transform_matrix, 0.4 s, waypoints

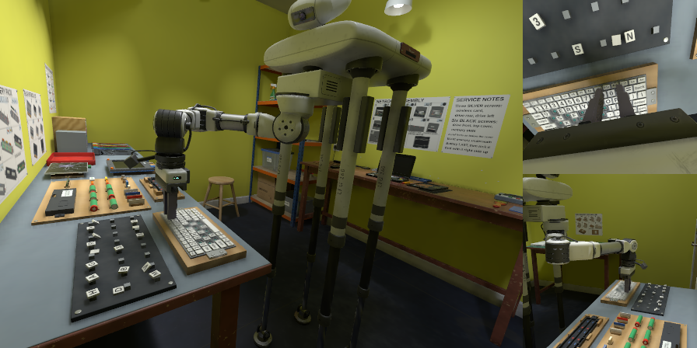R 638 5 43, 0 -4 -100, 0 -100 4, 24. Base. Camera 803 602 284, -59 -78 -21, -81 59 8
matrix: 1.000 0.002 -0.003 0.638 0.002 -0.999 -0.036 0.005 -0.003 0.036 -0.999 0.043; gripper: 0.024
base: 0.000 0.000 0.000

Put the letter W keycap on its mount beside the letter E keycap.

matrix: 1.000 0.000 -0.001 0.766 0.000 -1.000 -0.013 -0.034 -0.001 0.013 -1.000 0.044
